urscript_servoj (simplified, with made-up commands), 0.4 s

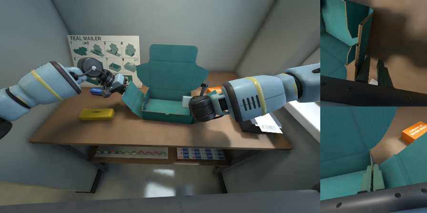R joints 135 32 -127 117 -149 73 117, 599 -181 65, 80 -14 -58, -17 -99 1, 2. L joints 110 38 -79 82 -82 65 -146, 629 139 77, 17 -51 -84, 15 86 -49, 17. Torso joints 358. Base. Head -2 49. Camera 208 -3 457, 66 -3 -75, -4 -100 0
right: servoj([2.3586, 0.5515, -2.2153, 2.0353, -2.6089, 1.2806, 2.0364])
right: rq_move(250)
left: servoj([1.9174, 0.6601, -1.3867, 1.4270, -1.4361, 1.1260, -2.5526])
left: rq_move(215)
set_torso([0.358])
set_base([0.000, 0.000, 0.0000])
set_head([-0.0395, 0.8489])

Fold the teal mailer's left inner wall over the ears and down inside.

right: servoj([2.3491, 0.5466, -2.2231, 2.0257, -2.6156, 1.2835, 2.0388])
right: rq_move(255)
left: servoj([2.0159, 0.5907, -1.4397, 1.5541, -1.6190, 1.1265, -2.2852])
left: rq_move(172)
set_base([0.000, 0.000, 0.0001])
set_head([-0.0382, 0.8487])
